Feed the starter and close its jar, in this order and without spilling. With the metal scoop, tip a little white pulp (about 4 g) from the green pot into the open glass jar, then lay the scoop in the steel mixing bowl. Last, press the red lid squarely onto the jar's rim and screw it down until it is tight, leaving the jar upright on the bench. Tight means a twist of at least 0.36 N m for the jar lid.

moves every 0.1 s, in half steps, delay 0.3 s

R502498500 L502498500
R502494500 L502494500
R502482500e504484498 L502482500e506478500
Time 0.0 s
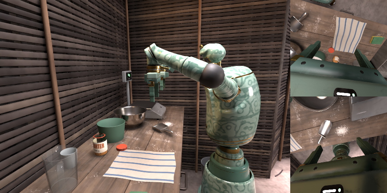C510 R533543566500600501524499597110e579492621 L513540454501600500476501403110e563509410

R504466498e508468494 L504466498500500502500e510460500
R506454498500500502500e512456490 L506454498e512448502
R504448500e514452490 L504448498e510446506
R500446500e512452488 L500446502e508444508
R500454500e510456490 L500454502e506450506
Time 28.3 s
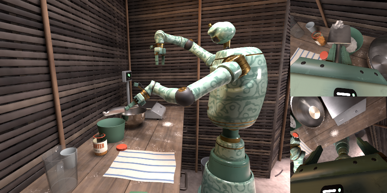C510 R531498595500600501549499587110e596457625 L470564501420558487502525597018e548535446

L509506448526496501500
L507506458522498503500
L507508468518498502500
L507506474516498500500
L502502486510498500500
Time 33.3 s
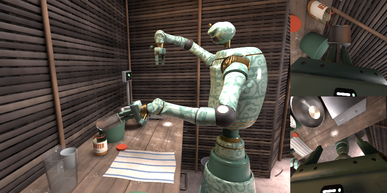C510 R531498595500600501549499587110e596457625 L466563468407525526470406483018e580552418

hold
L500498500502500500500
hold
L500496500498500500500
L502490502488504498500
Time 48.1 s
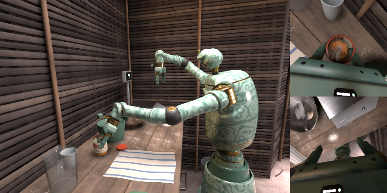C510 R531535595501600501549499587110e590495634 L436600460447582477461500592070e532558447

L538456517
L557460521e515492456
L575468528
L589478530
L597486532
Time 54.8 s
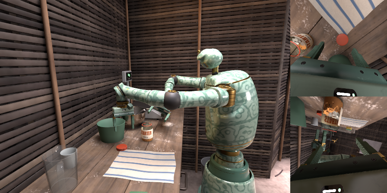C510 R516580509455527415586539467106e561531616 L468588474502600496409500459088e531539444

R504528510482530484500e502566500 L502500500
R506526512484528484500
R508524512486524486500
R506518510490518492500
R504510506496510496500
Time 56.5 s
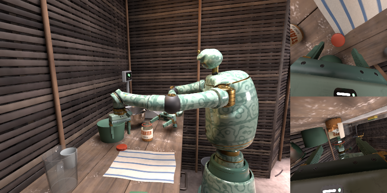C510 R516593511426521437565500424106e561556613 L465595472500600500416500446088e531543444

R465522475 L500544502
R467516475 L500536502
R469510475 L502528502
R473506475 L502520500
R475504477 L502514498
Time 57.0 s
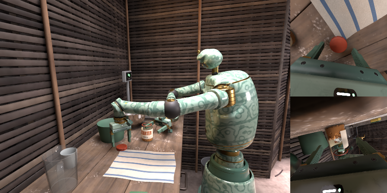C510 R507600505426521436565500424106e559560605 L465607472500600500416500446088e531549445

R478504481 L500506500
R486502486
R494500494
hold
hold
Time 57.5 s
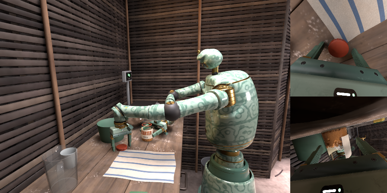C510 R499602498426521436565500424106e558561597 L465613473500600500416500446088e531552446

R500500500500500500460 L502500500500500502460
R500500500500500500460 L502500500500500502460
R502498500500500500460 L502498498500500500460
R502498500500500500460 L502498500500500500490
R500498500500500500490 L500498500500500500490
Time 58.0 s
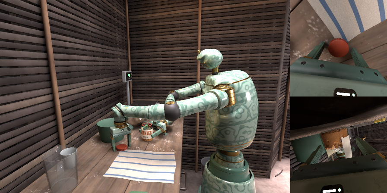C510 R498602497426521436565500424104e558562596 L465613473500600500416500446070e531552445

R500498500500500500490 L500498500500500500490
R502498500500500500490 L502496500
L502480500
L502462500
L502442500500498500500
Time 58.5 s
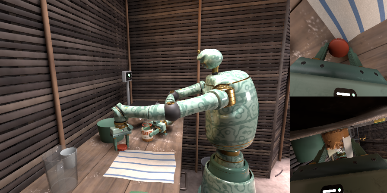C510 R498602497426521436565500424071e558562596 L465613473500600501416500446059e531552445

L504430502500496498500
L510424506500486498500
L518422510500472500500
L528422515500456500500
L535428521500444498500
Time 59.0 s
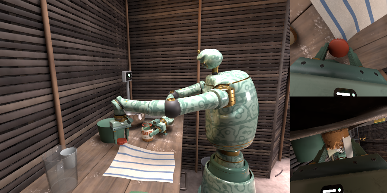C510 R498602497426521436565500424071e558562596 L465601473500600501416500445059e531547444

L539440525500436498500
L541454525502430498500
L541468527502428498500e510458488
L541480527502428498500
L543490527502428500500
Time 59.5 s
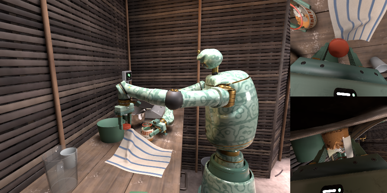C510 R498602497426521436565500424071e558562596 L472582478499600500448499415059e533535440

L543496527502430500500
L541496527502430498500
L541496527502430498500
L539498525500432500500
L537498523500436500500
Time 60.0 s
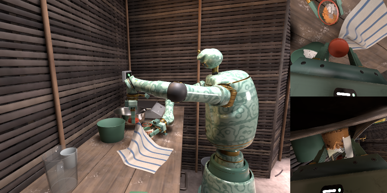C510 R498602497426521436565500424071e558562596 L483577485499600500513500401059e536527436

L532498519502448500500
L524498515502462500500
L512500508500480498500
L504500502500494498500
hold
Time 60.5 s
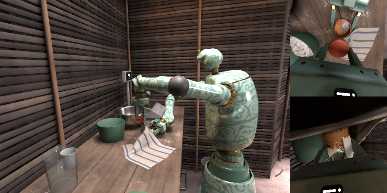C510 R498602497426521436565500424071e558562596 L493577492499600500567501426059e538521435

R500498500 L502498500
hold
hold
L514502508
L526506517
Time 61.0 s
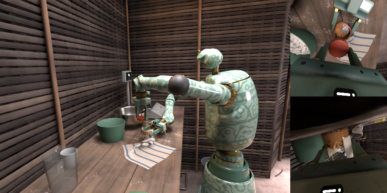C510 R498602497426521436565500424071e558562596 L495577493500600500574500433059e538520436

L531510523
L531512523
L524512517
L514512508
hold
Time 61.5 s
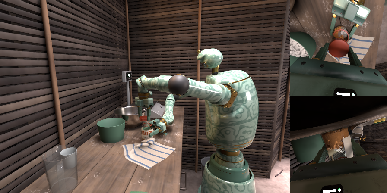C510 R498602497426521436565500424071e558562596 L499578496500600500574500433059e538519436

hold
hold
L502502502
L504508504
L506510506
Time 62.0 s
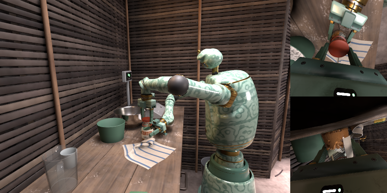C510 R498602497426521436565500424071e558562595 L502581498500600500574500433059e537520436

L504510504
L502512500
L500512500
L500514500
hold
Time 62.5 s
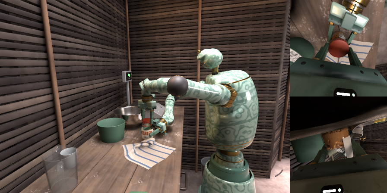C510 R498602497426521436565500424071e558562595 L503584499500600500574500433059e537521437

hold
L500512498
L500510498
hold
L500510500
L500510500502500500500
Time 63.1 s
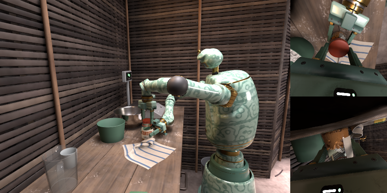C510 R498602497426521437565500424071e558562595 L503584499500600499574500433059e537521437

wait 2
L500504498
L500500496
hold
L500500496
L500500496
hold
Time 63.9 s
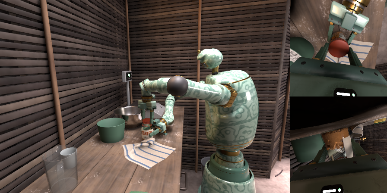C510 R498602497426521437565500424071e558561595 L503584499500600500574500433059e537521437

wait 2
L500504500
L500506500
L500510500
hold
L502512498
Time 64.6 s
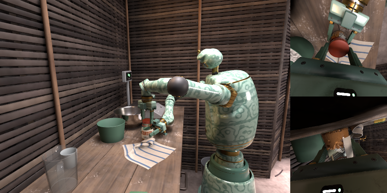C510 R498602497426521436565500424071e558561595 L503584499500600500574500433059e537521436

hold
hold
L502510500
hold
hold
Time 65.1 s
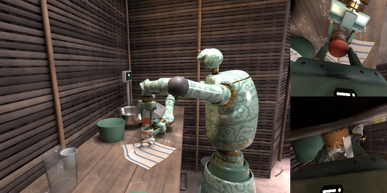C510 R498602497426521436565500424071e558561595 L502584499498600500574501433059e537521436

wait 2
L500508498
L500506498
L498506500
L498508500
hold
L500512498
hold
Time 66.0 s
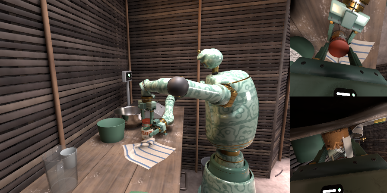C510 R498602497426522436565500424071e558561595 L502584499499600500574501433059e537521436

hold
L500512500
R500498502 L500504500
L500500500
L500504500
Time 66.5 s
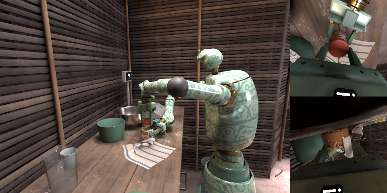C510 R498602497426521436565500424071e558561595 L502585498500600500574500433059e537522436

L500506500
hold
hold
L500508500500514502500
L502508500500542502500
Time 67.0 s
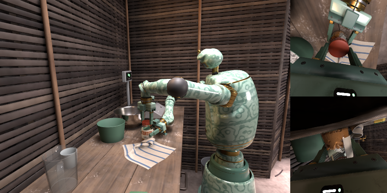C510 R498602497426521436565500424071e558562595 L502586499501600500574500433059e536522437

L502508500500570502500
L502508498500592500500
L502510498500604500500
L502508498500608500500
L502508498500608500500
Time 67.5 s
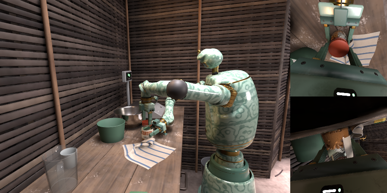C510 R498602497426521436565500424071e558562595 L502586499500600500543500410059e536525436

L502508498500608500500
L504510498498608500500
L504510498498608500500
L502508498498610500500
L502508496498610500500
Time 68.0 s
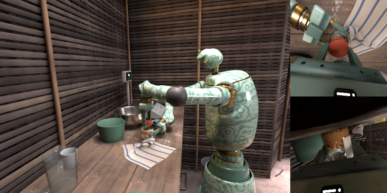C510 R498602497426521437565500424071e558562595 L502586498500600501446500416059e535532435

L502508496498608500500
L502510496498608502500
L502508496498608502500
L500508496498608502500
L500510498498608502500
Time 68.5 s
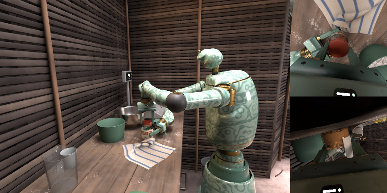C510 R498602497426521437565500424071e558562595 L502586498500600501400500502059e535539435

L500510498498608502500
L500508498498610502500
L500508498498610502500
L500508498500594502500
L500508498500568502500
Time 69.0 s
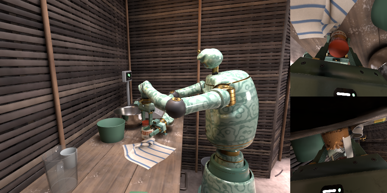C510 R498602497426521436565500424071e558562595 L502586498501600501450500587059e534546436

L500510500500552502500
L500510500500546502500
L500508500500546502500
L500508500500546502500
L500508500502546502500
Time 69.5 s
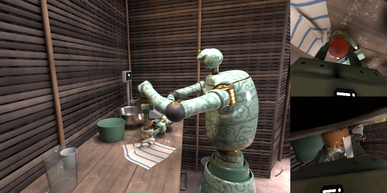C510 R498602497426521436565500424071e558562595 L502586498501600500518500598059e534551438

R502498500500500500500 L500508500502546502500
L500508500500540502500
L500508500500530502500
L500508500502522502500
R500500500500500500500 L500500500500498500500
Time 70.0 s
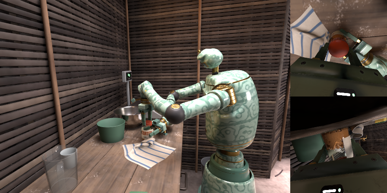C510 R498602497425521438564500423071e558562595 L502586498501600500555500583059e534554439

hold
hold
hold
hold
R500500500500504500535 L500500500500498500526
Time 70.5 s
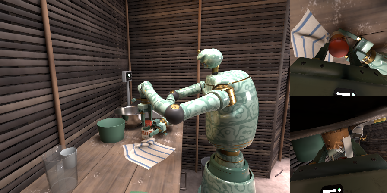C510 R498602497425521437565500424071e558562595 L502586498501600500561500579059e534554439

hold
R500500500500502500500
hold
R502498502 L502498500
R510496508 L502488498
R522494517 L502474494e500470490
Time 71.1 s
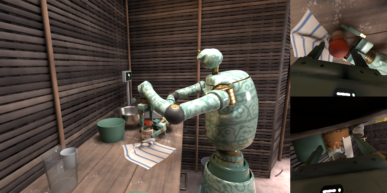C510 R498603497425521438564500423106e558562595 L501586498501600500561500580085e534554439

R533492525 L503468478e505464478
R541486531 L503468456e513472464
R549478537 L502480428e527476443
R555468545 L502494406500500500491e542486427
R553460553502500498500 L505512392500502500500e552504423
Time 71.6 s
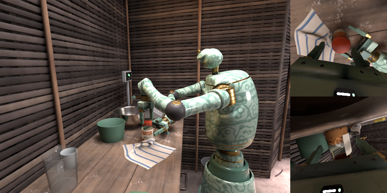C510 R503601502424521438563500423106e559562600 L502581495501600500560500580085e534549437

R546452559504498496500 L505528388500504500482
R536446565506498492500 L503540388500504500500
R528444573510500488500 L505546388500504500490
R520442579512500486500 L505550388500504500500
R516444578512500486500 L505550390500504502493
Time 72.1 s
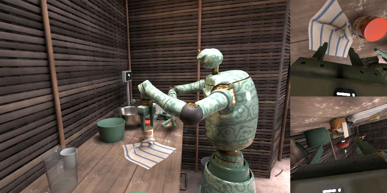C510 R517591516425524438564500423106e562554616 L503584468501600500562499579067e547548418

R514446576512500484500e549388551 L504550404500504502500
R512448574512498484500e559386546 L504548418
R510456562510498488500 L501546444498502500500
R509464550508500490500 L501544466
R503478530 L500544484
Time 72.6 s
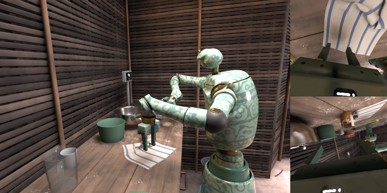C510 R521576538429540442564500423106e571529634 L504598439500600501565499576050e565551404

L502540494500500502500
L502532500
L500524502
L500514502
hold
